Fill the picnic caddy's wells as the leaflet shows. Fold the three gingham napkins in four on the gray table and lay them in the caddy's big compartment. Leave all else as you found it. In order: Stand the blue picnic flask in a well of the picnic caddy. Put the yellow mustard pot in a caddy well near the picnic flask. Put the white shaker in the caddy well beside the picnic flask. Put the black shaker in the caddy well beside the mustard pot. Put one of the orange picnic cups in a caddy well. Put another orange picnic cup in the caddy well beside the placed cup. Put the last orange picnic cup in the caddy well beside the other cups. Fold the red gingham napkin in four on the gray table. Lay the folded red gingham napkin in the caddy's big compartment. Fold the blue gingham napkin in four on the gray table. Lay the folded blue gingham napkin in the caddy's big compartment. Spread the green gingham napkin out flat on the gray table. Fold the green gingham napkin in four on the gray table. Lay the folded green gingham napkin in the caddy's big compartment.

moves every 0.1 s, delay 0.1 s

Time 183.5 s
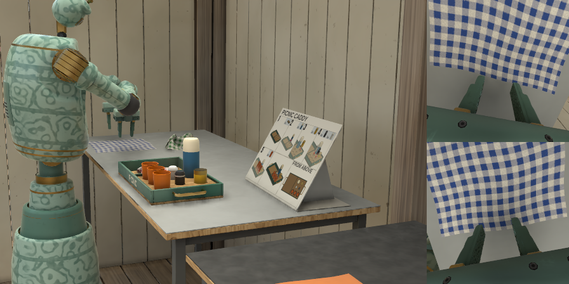C511 R400629923492598519592500538044e415581841 L379629979503600493407500462042e309551978

R500506498 L500505500
R500512497 L500512499
R501519496 L500519499
R502523495 L500523500
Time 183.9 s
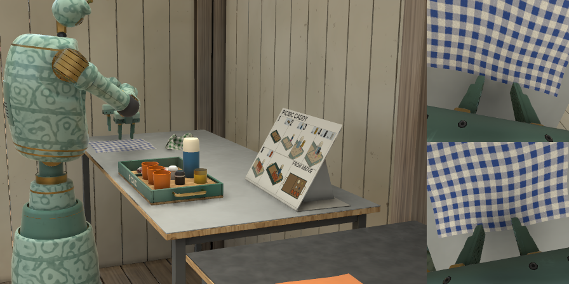C511 R401632922492598519592500538044e415582840 L379632979503600493407500462042e309553978

R502523495 L500523500
R501520496 L500520499
R500514498 L500514499
R500509499 L500509499
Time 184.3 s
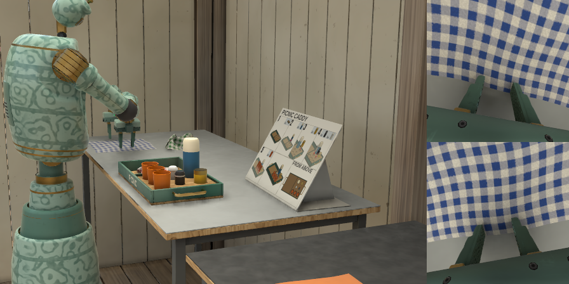C511 R401642920492598519592500538044e414586838 L379641979502600493407500462042e311559977

R499505500 L500505501
R500503500 L500503500
R500502500 L500502499
L499501499500500500503
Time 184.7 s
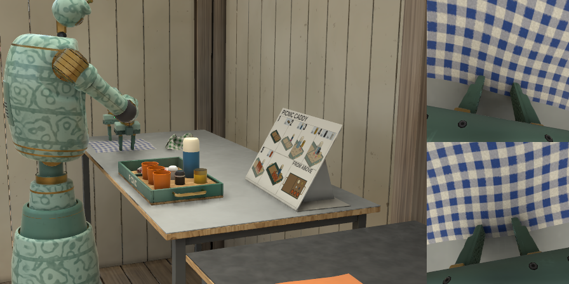C511 R401644920492598519592500538044e413587838 L380643979503600493407500462042e311561977

hold
hold
L500501500500500500497
hold
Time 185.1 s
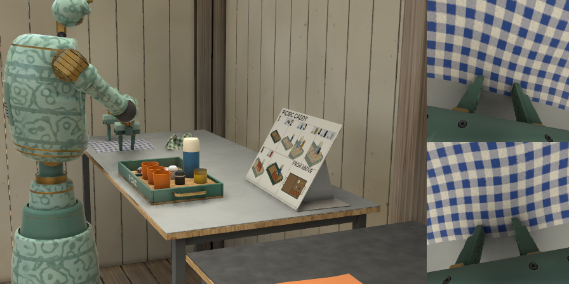C511 R401644920492598519592500538044e412587838 L379643979503600493407500462045e311561977

hold
hold
R500501500
R500503500
L500501499500500500503
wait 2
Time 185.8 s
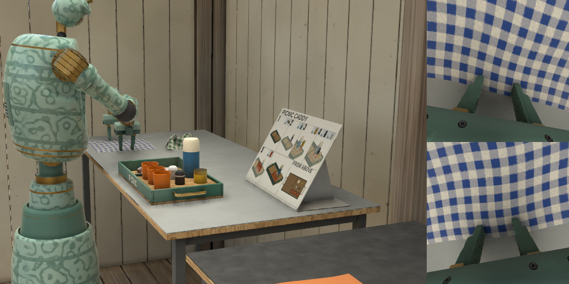C511 R401644920492598519592500538044e412587838 L379644979503600494407500462045e311561977

L500501499500500500497
hold
hold
R500503500500501500493 L499501500499500500495
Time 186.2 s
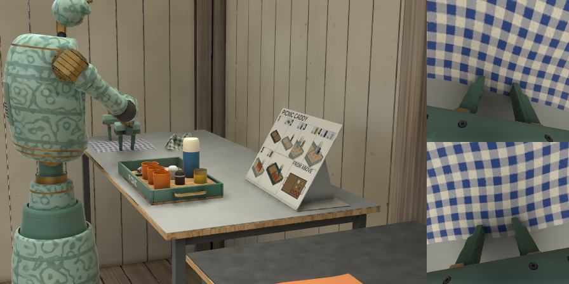C511 R401644920492598519592500538044e412587838 L379644979503600494407500462042e311561977

hold
hold
hold
R500503499500500500494 L500501500500500500494
